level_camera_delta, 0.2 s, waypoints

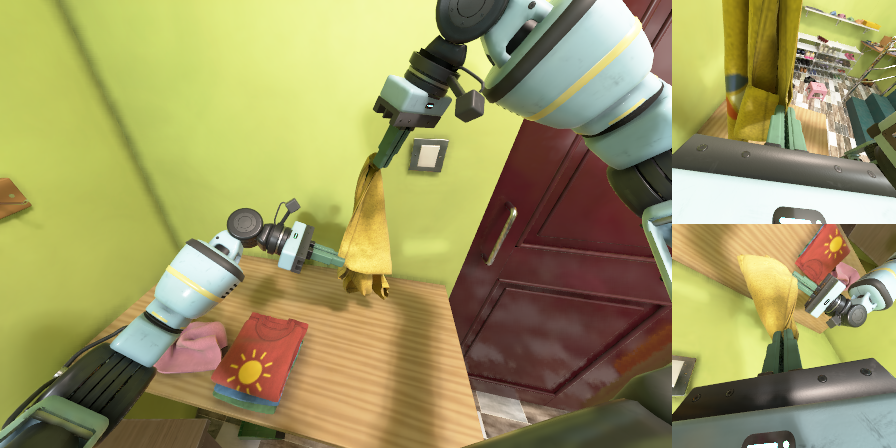R 83 121 396, -33 92 22, -77 -13 -63, 3. L 7 338 374, 94 34 -8, -8 0 -100, 3. Base. Head -12 33. Camera 634, 0 55 84, 100 0 0

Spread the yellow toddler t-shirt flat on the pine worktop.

R500500500500501500497 L500499499500500500497 B500500500
